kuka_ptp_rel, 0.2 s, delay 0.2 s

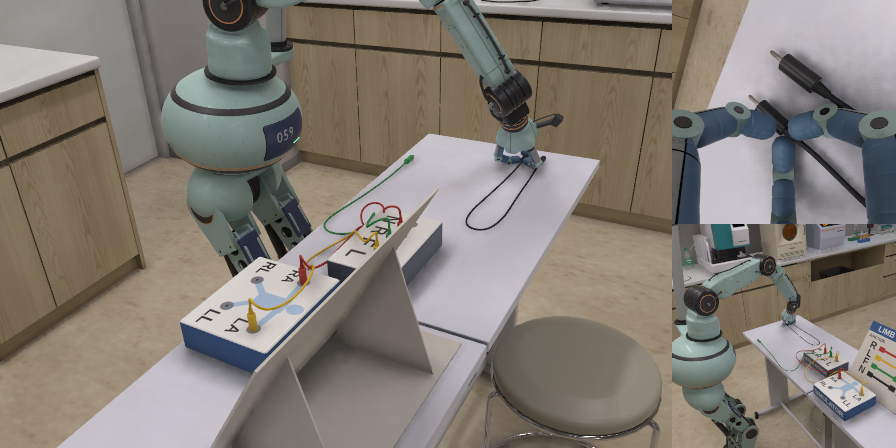R joints -13 66 75 56 38 57, 552 278 736, 1 55 -83, 0 -83 -55, 10, tips 0 -15 132, 11 6 133, -10 6 133. Torso joints 290. Base. Camera 967 -1181 1417, -48 73 -49, 85 52 -6

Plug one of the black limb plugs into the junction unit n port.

PTP_REL {A1 -0.03, A2 -0.44, A3 0.31, A4 -0.12, A5 0.05, A6 0.18}
GRIP(0.0)
SET_thumb({thumb_x 0.0, thumb_y 1.9, thumb_z -1.5})
SET_index({index_x -2.4, index_y -1.4, index_z -2.1})
SET_middle({middle_x 0.3, middle_y -0.4, middle_z -2.2})
